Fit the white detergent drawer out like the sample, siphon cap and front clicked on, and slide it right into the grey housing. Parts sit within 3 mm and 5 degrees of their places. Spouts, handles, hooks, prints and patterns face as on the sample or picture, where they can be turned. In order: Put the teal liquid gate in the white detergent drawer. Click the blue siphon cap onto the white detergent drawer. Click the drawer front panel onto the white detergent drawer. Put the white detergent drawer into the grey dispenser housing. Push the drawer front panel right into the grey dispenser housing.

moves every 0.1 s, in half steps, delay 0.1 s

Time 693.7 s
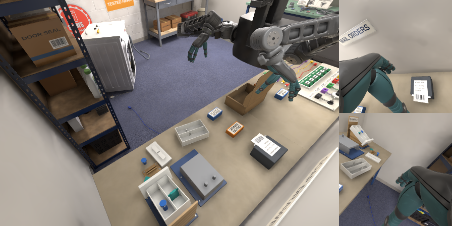C546 R540626488499599489421492440096t515488623i521606624m504606625r487607622e518617581 L598609377496600498407497537096t515512623i521394624m504394625r487393622e663561415

hold
Rm500498500
Ri498500500m500481499r500489501
Ri496500500m500456485r500458494
Ri495500500m502445462r502437467
Rm502460457r503451448
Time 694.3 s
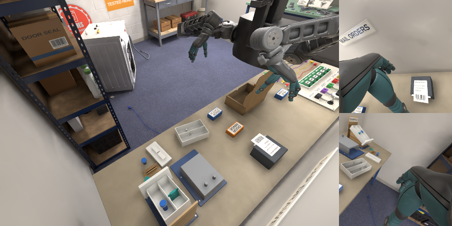C546 R540626488499599489421492440080t515488623i517606624m504560608r488561613e518617581 L598609377497600498407497537096t515512623i521394624m504394625r487393622e663561415

Ri498500500m502484470r502479458
Rm501496488r501497480
Rm500499494r500499493
Rm500500495r500500495
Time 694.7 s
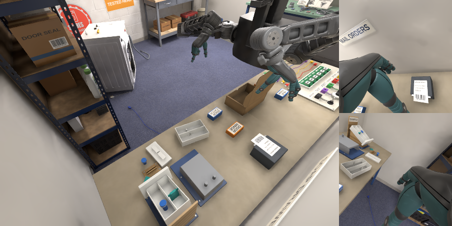C546 R540626488499599489421492440072t515488623i515605624m506543578r490540570e518617581 L598609377497600498407497537096t515512623i521394624m504394625r487393622e663561415

hold
Li501500500r500511501
Li502500500m501500500r500542494
Li502500500m502500500r502563467
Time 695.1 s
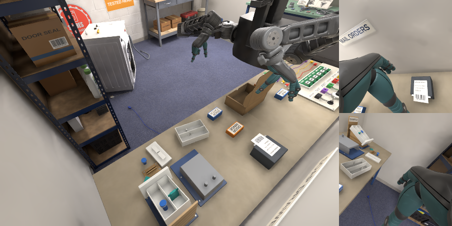C546 R540626488499599489421492439072t515488623i515606624m506544574r490540566e518617581 L598609377497600498407497537096t515512623i522395624m504394625r487411622e663561415

Lr503550448
Lr502522457
Lr501503477
hold
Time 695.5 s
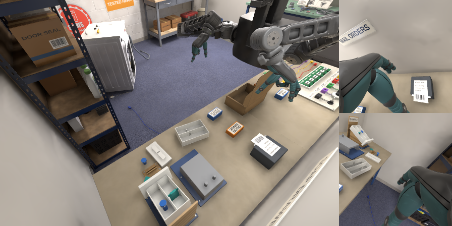C546 R540626488499599489421492439072t515488623i515606624m506544574r490540566e518617581 L598609377497600498407497537096t515512623i523394624m506394625r490461570e663561415

Lr500499496
R500496500 L500496500
R500488500e500488500 L500488500e500488500
R500478500e500476500 L500478500e500476500
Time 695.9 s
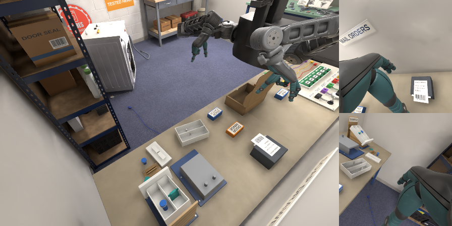C546 R540625488499599489421492439072t515488623i515606624m506544574r490540566e518616581 L598608377497600498407498537096t515512623i523394624m506394625r490460566e663560415

R500466500e501464502 L500466500e500464500
R500458500e500460500 L500458500e500460500
R500448500e499454496 L500448500e499456502
R500450500e499456496 L500448500e499458502
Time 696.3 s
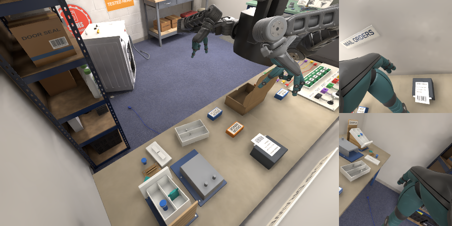C546 R540616488499599489421492440072t515488623i515606624m506544574r490540566e518608581 L598599377497600498407498537096t515512623i523394624m506394625r490460566e663552415

R500458500e499460498 L500456500e500460500
R500462500e500460500 L500462500e499460498
R500460500e500458500 L500462500e500458500
R500456500e500456500 L500458500e500458500
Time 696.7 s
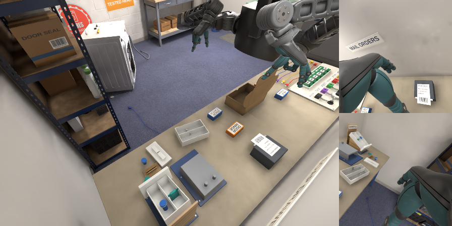C546 R540607488499599489421492439072t515488623i515606624m506544574r490540566e518599581 L599590377497600498407497537096t515512623i523394624m506394625r490460566e663543415

R500458500e500458500 L500458500e500458500
R500458500e500458500 L500458500e500458500
R500462500e500460500 L500460500e500458500
R500460500e500460500 L500458500e500458500
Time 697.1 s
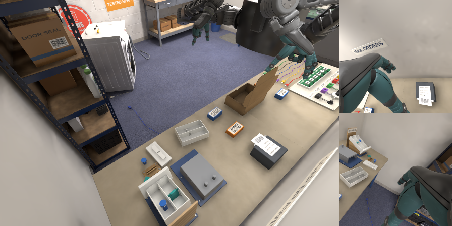C546 R540598488499599489421492439072t515488623i515606624m506544574r490540566e518590581 L598581377497600498407497537096t515512623i523394624m506394625r490460566e663534415

R500458500e500458500 L500458500e500458500
R500458500e500458500 L500458500e500458500
R500460500e500458500 L500460500e499458498
R500458500e500456500 L500458500e500458500
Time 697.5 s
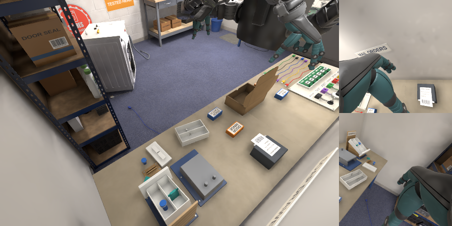C546 R540589488499599489421492439072t515488623i515606624m506544574r490540566e518581581 L598572377497600498407497537096t515512623i523394624m506394625r490460566e663525415

R500458500e500458500 L500458500e500458500
R500458500e500458500 L500458500e500458500
R500460500e500458500 L500460500e499458498
R500466500e501460504 L500466500e499458498
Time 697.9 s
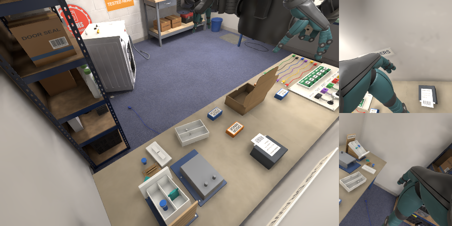C546 R540580488499599489421492440072t515488623i515606624m506544574r490540566e518572581 L599563377497600498407497537096t515512623i523394624m506394625r490460566e663516415

R500476500e501470504 L500476500e499466498
R500488500e501484502 L500488500e499482498
L500498500
hold
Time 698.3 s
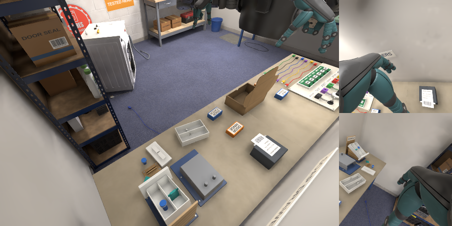C546 R540577488499599489421492439072t515488623i515606624m506544574r490540566e518568582 L598560377497600498407497537096t515512623i523394624m506394625r490460566e663512415

hold
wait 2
L498500501
L490504503501502504500
L479512506502504508500
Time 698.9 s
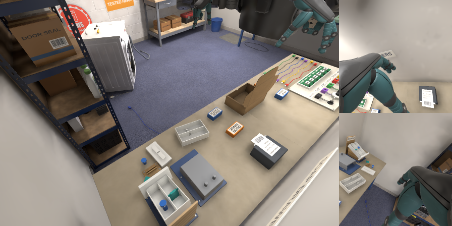C546 R540577488499599489421492440072t515488623i515606624m506544574r490540566e518568581 L598560377496600498407497537096t515512623i523394624m506394625r490460566e662512415

L465520510505506511500
L449528517507508517500e485506498
L435534526511512522500e481506499
L422540533512512528500e478510496
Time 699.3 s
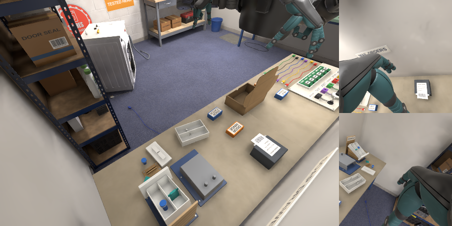C546 R540577488499599489421492440072t515488623i515606624m506544574r490540566e518568581 L589565380486599503410487541096t515512623i523394624m506394625r490460566e659513414

L410544541516512533500e477516494
L399546553519512536500e473518493
L390546564522512539500e471520492
L381542577526510545500e468524491
